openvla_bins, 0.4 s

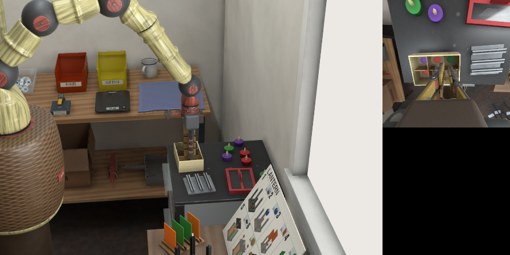R -4 91 2268, 0 87 50, 17 49 -85, 11. Camera 1255, 0 -87 -49

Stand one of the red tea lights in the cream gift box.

157 111 121 128 158 128 25
